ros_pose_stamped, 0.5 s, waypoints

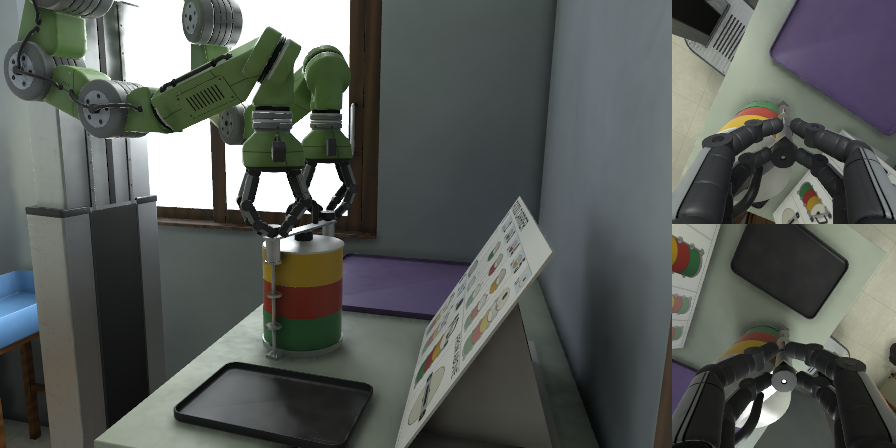R 471 -188 225, 0 0 -100, -79 -62 0, 5, tips 19 -12 144, 18 8 143, -18 19 146, -18 -20 146. L 469 6 226, 0 0 -100, 79 62 0, 5, tips 18 13 144, 18 -9 143, -18 -20 146, -18 19 146. Base. Camera 878 -874 384, -40 90 -19, 91 40 1
right_pose: {position: {x: 0.4707, y: -0.1880, z: 0.2246}, orientation: {x: 0.900, y: -0.436, z: -0.001, w: 0.000}}
right_gripper: {position: 0.0049}
right_thumb: {thumb_x: 0.0187, thumb_y: -0.0125, thumb_z: 0.1436}
right_index: {index_x: 0.0184, index_y: 0.0085, index_z: 0.1426}
right_middle: {middle_x: -0.0184, middle_y: 0.0190, middle_z: 0.1462}
right_ring: {ring_x: -0.0184, ring_y: -0.0195, ring_z: 0.1460}
left_pose: {position: {x: 0.4695, y: 0.0059, z: 0.2255}, orientation: {x: -0.437, y: -0.900, z: 0.000, w: 0.000}}
left_gripper: {position: 0.0055}
left_thumb: {thumb_x: 0.0182, thumb_y: 0.0129, thumb_z: 0.1436}
left_index: {index_x: 0.0184, index_y: -0.0086, index_z: 0.1429}
left_middle: {middle_x: -0.0184, middle_y: -0.0196, middle_z: 0.1461}
left_ring: {ring_x: -0.0184, ring_y: 0.0188, ring_z: 0.1458}
base: {forward: 0.0000, left: 0.0000, turn_left: 0.000}

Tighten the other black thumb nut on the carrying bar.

right_pose: {position: {x: 0.4517, y: -0.1888, z: 0.2250}, orientation: {x: 0.497, y: -0.868, z: 0.000, w: -0.001}}
right_gripper: {position: 0.0025}
right_thumb: {thumb_x: 0.0187, thumb_y: -0.0116, thumb_z: 0.1434}
right_index: {index_x: 0.0184, index_y: 0.0068, index_z: 0.1421}
right_middle: {middle_x: -0.0184, middle_y: 0.0071, middle_z: 0.1420}
right_ring: {ring_x: -0.0184, ring_y: -0.0074, ring_z: 0.1417}
left_pose: {position: {x: 0.4899, y: 0.0071, z: 0.2255}, orientation: {x: -0.868, y: -0.496, z: -0.001, w: -0.001}}
left_gripper: {position: 0.0034}
left_thumb: {thumb_x: 0.0181, thumb_y: 0.0120, thumb_z: 0.1432}
left_index: {index_x: 0.0184, index_y: -0.0067, index_z: 0.1422}
left_middle: {middle_x: -0.0184, middle_y: -0.0085, middle_z: 0.1420}
left_ring: {ring_x: -0.0184, ring_y: 0.0077, ring_z: 0.1418}
base: {forward: 0.0001, left: 0.0000, turn_left: 0.000}
